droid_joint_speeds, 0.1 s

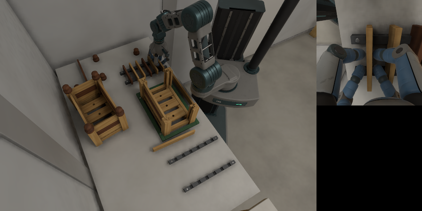R joints 51 81 18 117 0 45 -33, -63 -384 38, 0 0 -100, -15 -99 0, 28, tips 0 -24 158, 23 0 157, 0 23 157, -23 0 157. Torso joints 587. Base. Camera 809 -260 979, -51 -7 -86, -15 99 1

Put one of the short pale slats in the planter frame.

[0.00, 0.00, 0.01, 0.00, 0.00, -0.01, 0.00, 0.86, 0.000, 0.052, -0.001, -0.055, 0.000, 0.002, 0.000, -0.055, 0.002, 0.035, 0.000, 0.000, 0.000, 0.000, 0.000, 0.00]
